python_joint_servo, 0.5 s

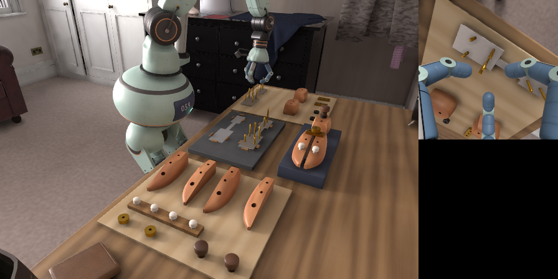R joints -50 31 120 -22 36 -20, 250 281 87, 0 -20 -98, 0 98 -20, 47, tips 0 -32 133, 27 16 133, -27 16 133. Torso joints 281. Base. Camera 698 -959 538, -42 76 -49, 88 48 0
arm.servo_j([-0.878, 0.532, 2.088, -0.389, 0.628, -0.349])
arm.gripper.move(0.047)
arm.move_thumb(0.000, -0.032, 0.133)
arm.move_index(0.027, 0.016, 0.133)
arm.move_middle(-0.027, 0.016, 0.133)
torso.move(0.281)
base.move(0.000, 0.000, 0.000)

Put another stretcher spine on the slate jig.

arm.servo_j([-0.874, 0.551, 2.089, -0.394, 0.604, -0.345])
arm.move_index(0.027, 0.016, 0.132)
